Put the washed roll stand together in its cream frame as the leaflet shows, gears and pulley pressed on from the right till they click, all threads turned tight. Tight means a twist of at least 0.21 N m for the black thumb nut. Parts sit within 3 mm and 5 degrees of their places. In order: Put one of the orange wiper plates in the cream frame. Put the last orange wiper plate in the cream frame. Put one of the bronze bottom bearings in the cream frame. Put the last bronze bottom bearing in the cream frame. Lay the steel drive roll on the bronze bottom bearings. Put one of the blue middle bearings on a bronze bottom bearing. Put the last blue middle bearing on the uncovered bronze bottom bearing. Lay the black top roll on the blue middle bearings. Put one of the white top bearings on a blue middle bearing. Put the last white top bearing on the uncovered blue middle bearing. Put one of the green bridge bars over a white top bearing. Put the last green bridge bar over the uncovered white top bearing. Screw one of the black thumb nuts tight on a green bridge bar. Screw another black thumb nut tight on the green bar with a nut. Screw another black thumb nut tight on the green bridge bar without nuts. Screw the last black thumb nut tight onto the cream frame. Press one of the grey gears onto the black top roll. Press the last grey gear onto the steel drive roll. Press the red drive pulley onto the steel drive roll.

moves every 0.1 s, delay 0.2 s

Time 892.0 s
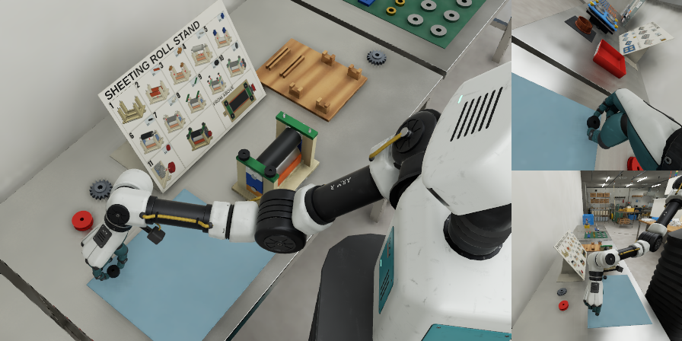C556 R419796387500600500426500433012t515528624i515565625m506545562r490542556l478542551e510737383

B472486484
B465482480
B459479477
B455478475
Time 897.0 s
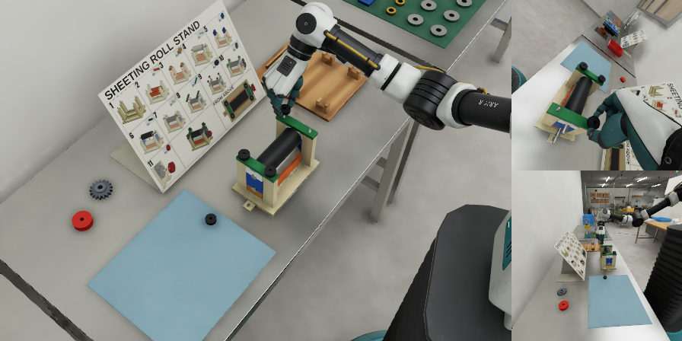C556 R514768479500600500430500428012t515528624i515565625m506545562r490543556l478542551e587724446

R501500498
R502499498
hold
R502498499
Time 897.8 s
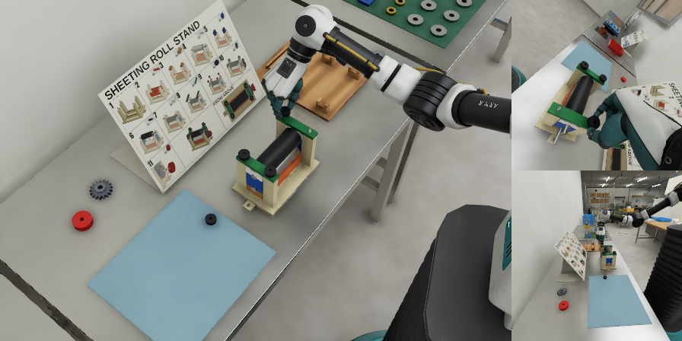C556 R514769479500600500430500428012t515529624i515566625m506545562r490543556l478542551e587724445

R501500498
hold
hold
hold
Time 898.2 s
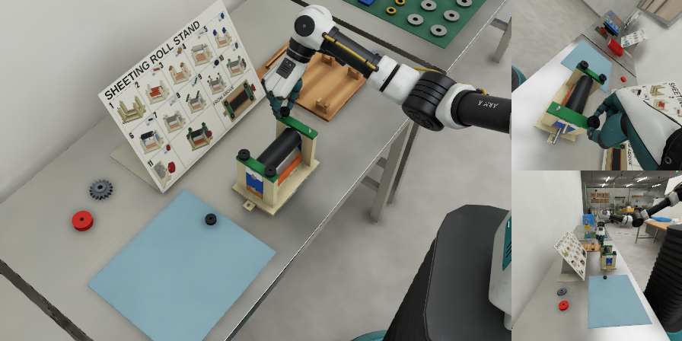C556 R514769479500600500430500428012t515528624i515566625m506545562r490543556l478542551e587724445

R501499498t501512497i502487496
R502499498500499500500t502519494i504480493m500500501
R502500498t502521493i504479492
R501500499500501500500t502522493i503478493
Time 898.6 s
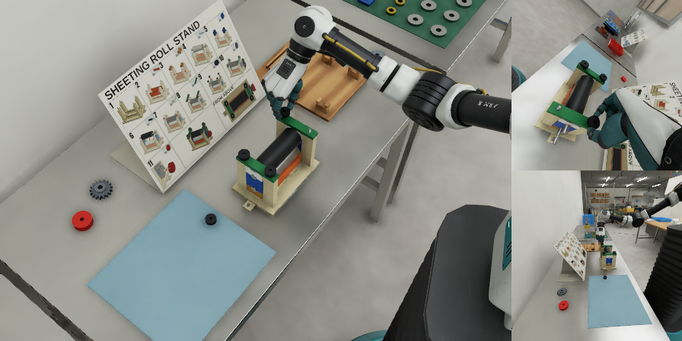C556 R514770479500600500430500428012t515528624i515565625m506545562r490543556l478542551e587724445

R501500499500507500500t504522493
R502498499500514500500m500500499
R502499499501521500500
R501499499500525500500
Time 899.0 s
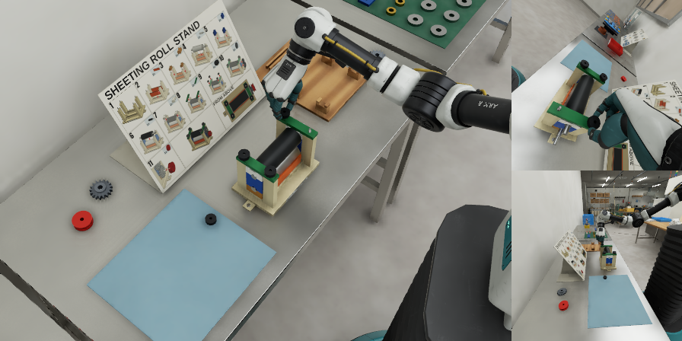C556 R514770479500600500427500432011t514529624i515565625m506545563r490543556l478542551e590726445

R501499499500528500500
R501499499500528500500
R501499499501528500500
R501499499501528500500
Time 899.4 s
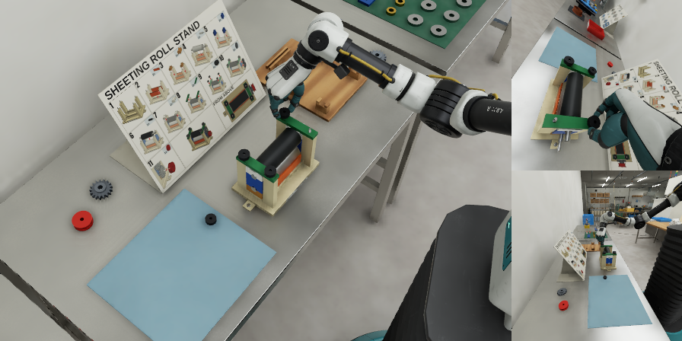C556 R514770479500600500408500461010t514530624i515565625m506545562r490543556l478542551e600731444

R501499499500531500500
R501499499500535500500
R501499499501540500500
R501499499501543500500
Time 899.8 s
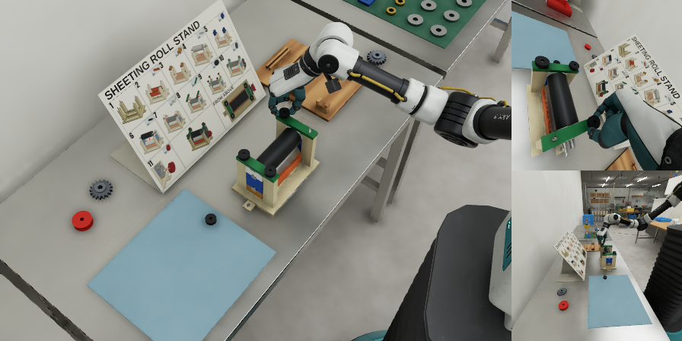C556 R514770479500600499400500502010t515530624i515565625m506545562r490543556l478542551e606737440

R500499499500548500500
R500499499500552499500
R500499499501553499500
R500499499501553499500
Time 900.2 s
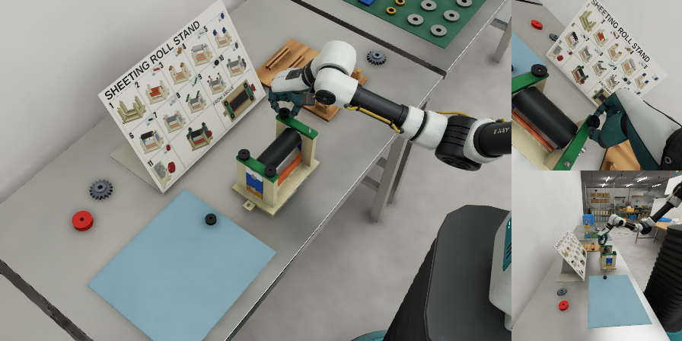C556 R514770479499600499420500560011t515529624i515565625m506545562r490543556l478542551e601744427

R501499499501554499500
R501499499500554499500
R500499499500553499500
R500499500500553499500
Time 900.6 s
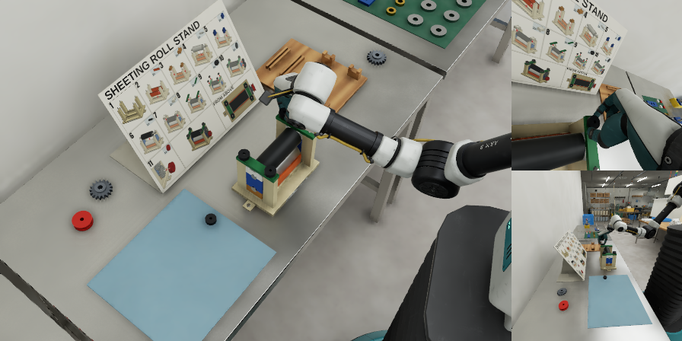C556 R514770479499600500482500598011t515529624i515565625m506545562r490543556l478542551e584744415

R501499500501553499500
R501499499501552499500t503517495i503484495
R501499499500544500500t501506499i501495499
R501500499500532500500t501499500i500501500
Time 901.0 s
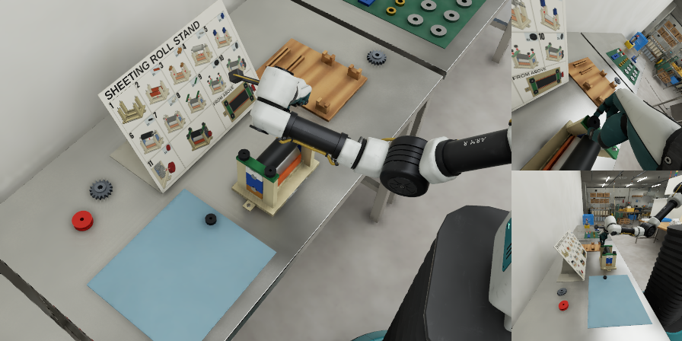C556 R514770479500600500553500585011t515529624i515564625m506545562r490543556l478542551e567732416

R502501499500502500500t501497500i499503500
R501501498500473500500t501496500i499505500
R501500498500455500500i500504500
R501498498500446501500
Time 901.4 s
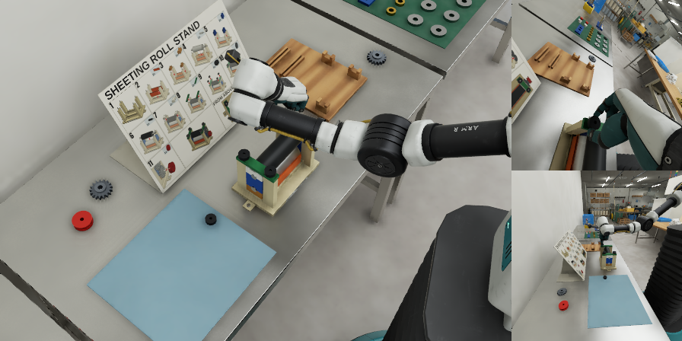C556 R514771479500600500573500568015t515526624i515567626m506545562r490543556l478542551e565729416

R502498499500442500500m500499504r500499504l501498502
R501498499500440500500m500498507l500499503
R500498500500439500500m500499509r500498507l501498505
R500498499500440501500l500499504
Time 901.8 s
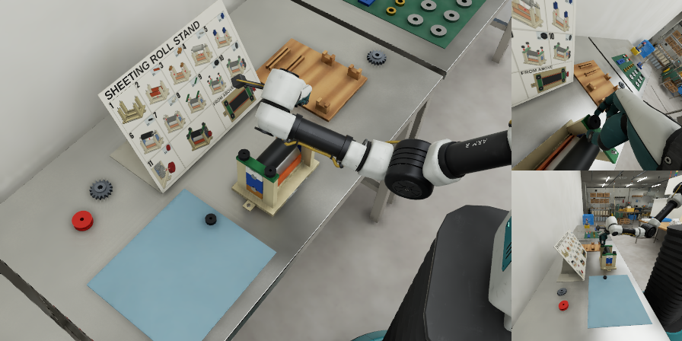C556 R515771479501600499507501600018t515524624i515570626m506544565r490542558l478541552e583743415

R500498499500441501500m500500502r500500503
R500498499500442501500i500499500m500500502r500500502l500500502
R500497499499443501500m500500502r500500502
R500497499499445501500l500500502
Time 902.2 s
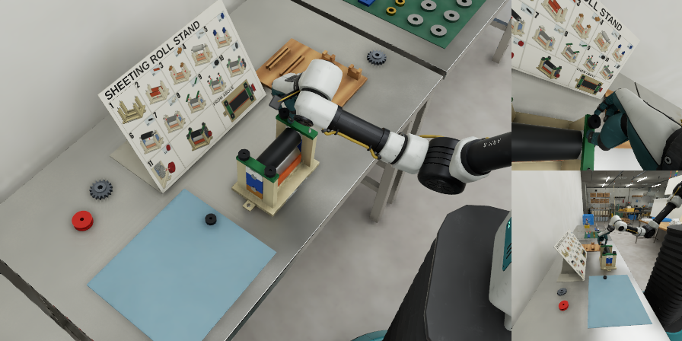C556 R515771479501600500430501572018t515523624i515571626m506543571r490541563l478540557e601745427

R500497499499447501500t501505500i500494500m500501502r500500502l501499502
R500498499499448501500
R500497499498450501500t500505500m500500501
R501498499498450500500t500502499i501495498
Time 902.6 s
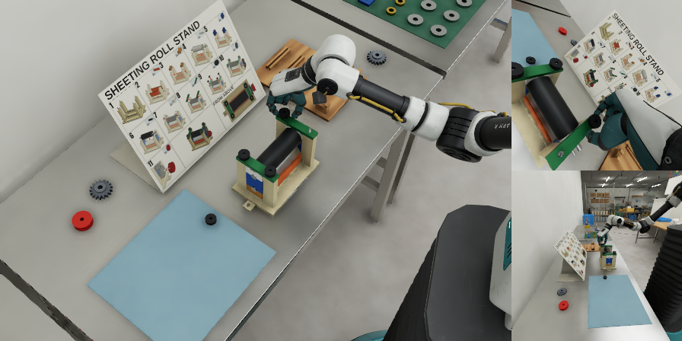C556 R515771479501600501400501504015t515526624i515568626m506544574r490541566l479539559e605736441

R501498499499450500500t500508497i502488496m500500497r500500497l500501498
R500497499499462501500t501515495i503482494m500500497l501500497
R501497499500496500500t501518495i503479493m500500497r500500497l501500497
R502497499500530500500t501514496i502484495m500500497r500500497l501500497
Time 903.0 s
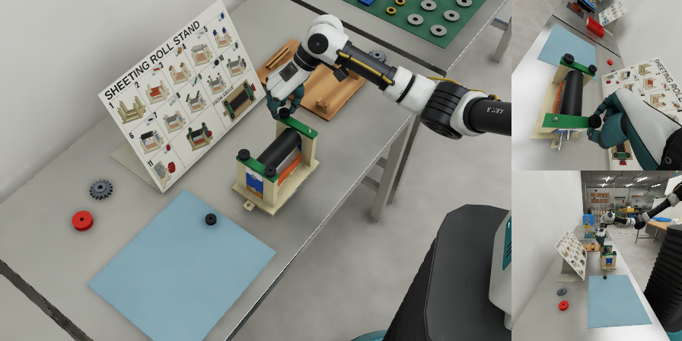C556 R514772479500600500420501440011t515529624i515566625m506544573r490541565l479539559e591727445

R503496498500547500500t501508498i501491498m500500497r500500497
R502497499500550501500t502509498i502489498m500500497r500500497l500500498
R501497499501551501500t503511497i502486496m500500497r500500497l500500498
R500497499501552500500t503512497i502482495m500500497l500500498
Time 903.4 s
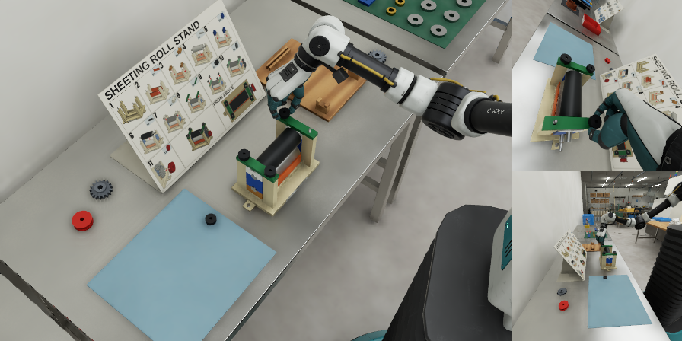C556 R515771479501600500404501474010t514530623i515566625m507544569r490540561l479539555e604734443

R500497499501553500500t503514496i503481494m500500497r500501497l500501498
R500497499501555500500t503515495i503480493m500500497
R501497499501557500500i503482494l500501499
R501497499501559500500t503514496i502483494m500501498r499501499l500501499
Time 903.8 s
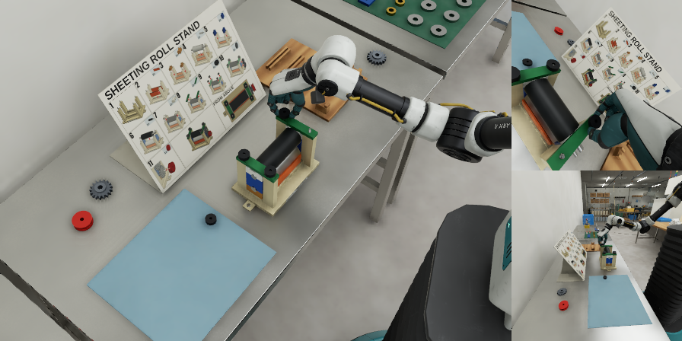C556 R515771479500600499410501543010t515530624i516565626m507544565r490541558l479540553e604743430

R501497499501561499500t502515496
R500497499501562499500
R500497499501561499500t502517495i502482494r500501499l500501499
R500497499501561499500
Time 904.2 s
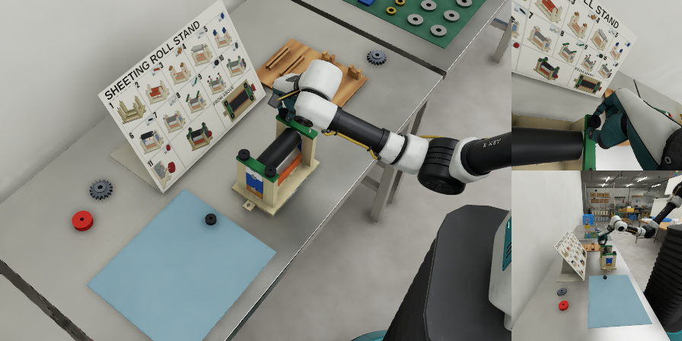C556 R515771479500600499470501595011t516529624i516565625m507545563r490542557l478541551e587745417

R501497499501560499500t502513496i502487496
R501497499501555499500t501505499i501496499
R501497499501549499500t500499500i500501500r500499501l500499501
R501497499501531500500t501497500i500504500
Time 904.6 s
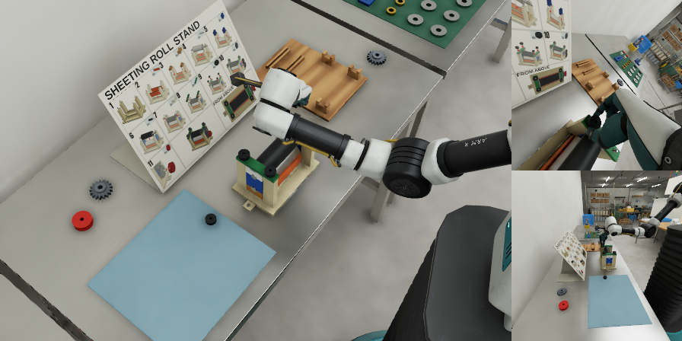C556 R515772479500600499550501586011t515528624i516564625m507545563r490543556l478542551e568733415

R501497499500497500500t501498500i500503500
R501498498500468500500
R502498498500451500500m500499502r500500502l501500501
R501498498500444500500m500499503
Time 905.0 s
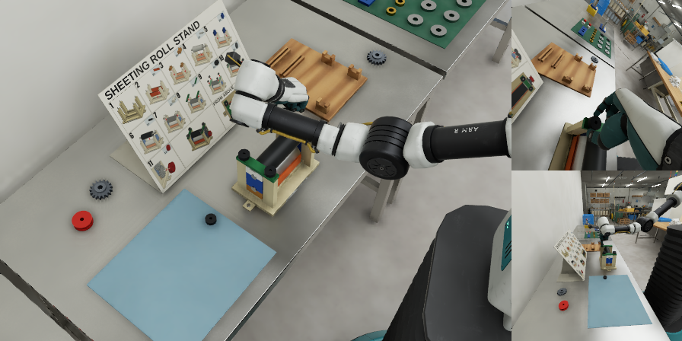C556 R514771480500600500569500573016t515525624i516568625m507545563r490541557l478541552e566731416

R501498499500441500500l500500502
R500498499500440501500m500500502r500500502
R500498499500440501500t500499500i499501500m500500505r500498503l501498503
R500498499500440501500i499502500m500500506r500498503l501498503
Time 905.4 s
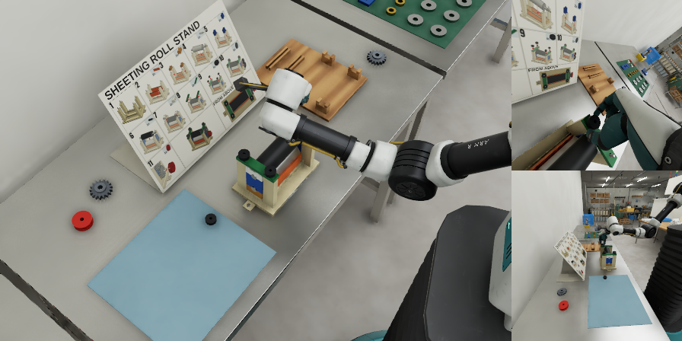C556 R515771479501600499498501600016t515525624i516568625m507544566r490541559l478541553e585744416

R500498499500440501500m500500506r500498503l500500503
R500498498500442501500m500499503r500500502l500500503
R500498498499444501500m499500502r500500502
R500498499499445501500r500500502
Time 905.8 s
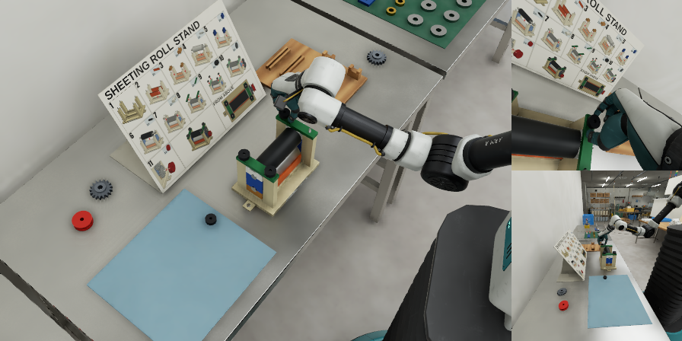C556 R515771479501600500425501566017t515524624i515570625m507543572r490539563l478540557e602744428

R500498499499448501500t500504500i500496500m500501501r500501503l501500501
R500497499499449501500r500501502
R499497499498450501500i500496500m500500501l500500501
R500497500498450500500t499500500i500498500
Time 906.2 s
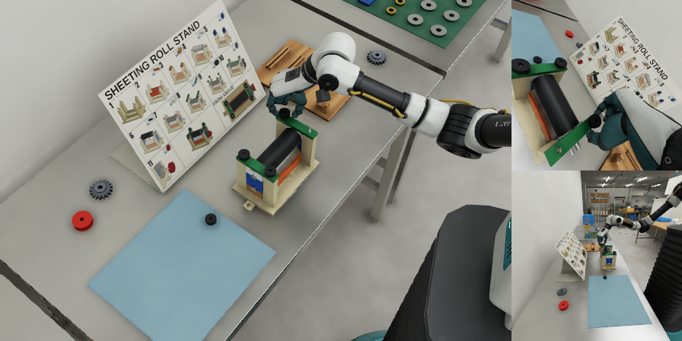C556 R515772479501600501400501497015t515526624i515569625m506543574r490540566l479539559e604735441

R500497500499450500500t500507499i501491498m500500499r500500499l500500499
R500497498499462501500t501515496i502482495m500500497r500500497l501500497
R501497497499480501500t502520493i503478492m500500497
Rt501516495i503484495m500500497r500500497l501500497
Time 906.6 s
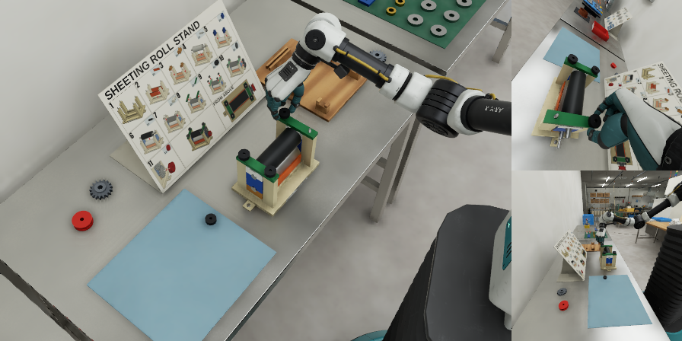C556 R514771480500600500424501435011t515529624i515567625m506543573r490540566l479539559e588725445

Rt501518494i503482494m500500497r500500497
Rt502520494i504480494m500500497r500500497l500500498
R501497498501505500500t503521493i504478493m500500497r500500497l500500498
R501497499501522499500t503520494i503479493m500500497r500500497l500500498
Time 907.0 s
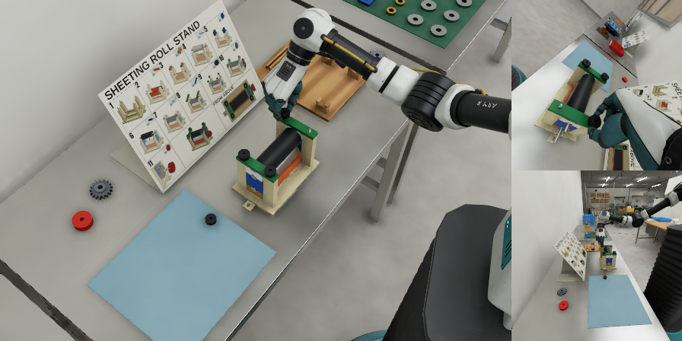C556 R514771479500600500431500427009t514530624i515565625m506544569r490540562l479539555e587724445

R502498498500539499500t503517495i502481494m500500497l500501498
R502497498500549500500t503515496i501484495m500500497r500501498l500501498
R501497498500551501500t503512497i501486496
R501498498500552501500t504510497i501488496m500501498r499501499l500501499
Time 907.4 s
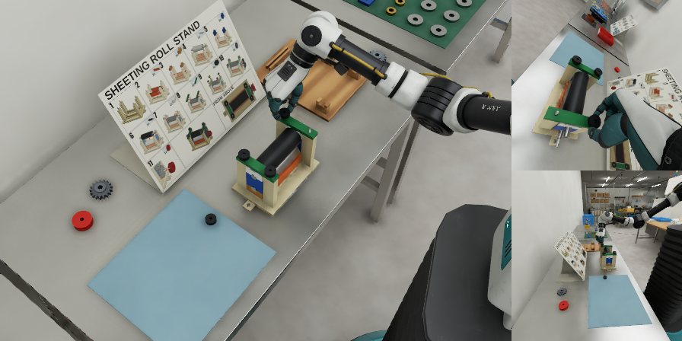C556 R514771479501600500411501455009t514530624i516566626m506544565r491540558l479540553e599731444

R501498498501552501500t503508498i501490497r499501499l500501499
R500498498501553500500t502507498i501491497m500501499
R500497498501555500500t502508498i501489497r500501499
R500497499501557500500t502513496i502485496r500502499
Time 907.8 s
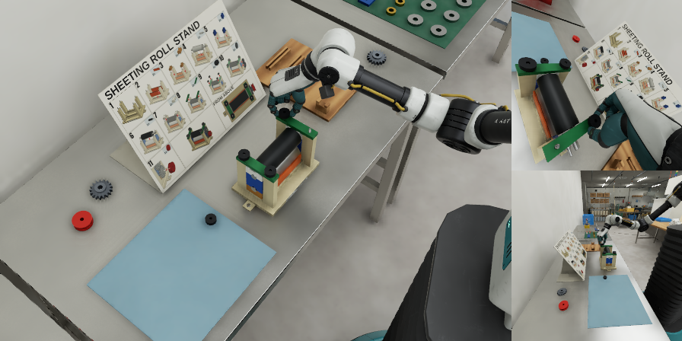C556 R515771479501600500403501524010t515530624i515566625m506545563r490541557l478541551e606741435

R500497499501560500500t502516495i503482495
R500497499501561500500
R500497499502561500500i503484495
R500497499502561500500t502515495i502485495
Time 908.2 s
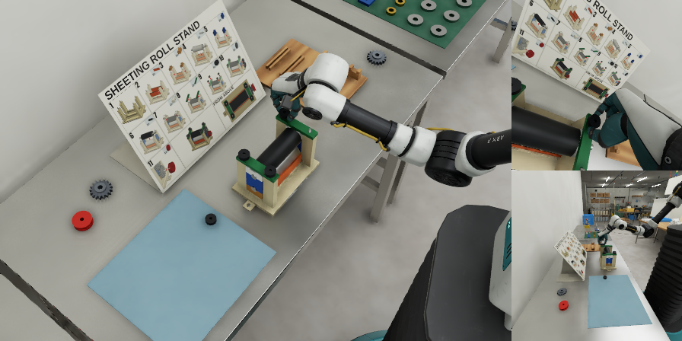C556 R515771479501600498449502586010t516530624i515565625m507545563r490543556l478541551e592745419

R500497499502561500500t502514496i502486496
R500497499501560499500t502512497i501489497
R500497499501556499500t501505499i501496499
R500497500501551500500t500499500i500501500
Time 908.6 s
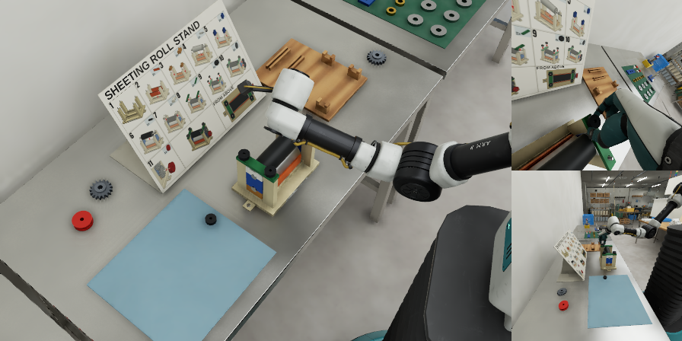C556 R515772479500600499529501596011t515529624i516565625m507545563r490543556l478541551e573737414

R500497500501535500500t500498500i500503500
R501497500501502500500t501497500i500503500
R501497499501471500500
R502498498501453500500
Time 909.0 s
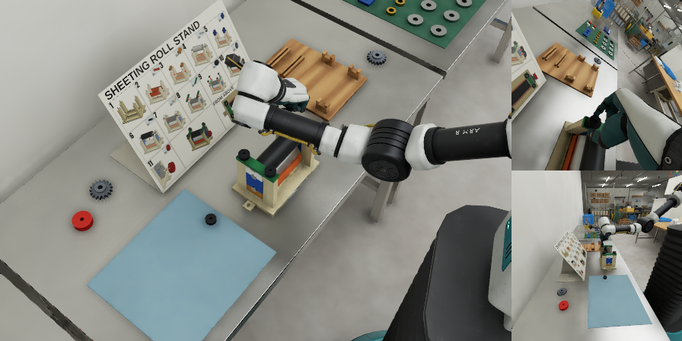C556 R514771479500600499577501564014t514527624i516567625m507545563r490543556l478541551e562727417

R502497498500445500500m500500501r500500501l500500501
R502498499500441500500t500499500m500499505r500497503l500500503
R501498499500440501500m500499507r500497504l500499503
R500498499500439501500i499501500m500499507r500499506l501497504
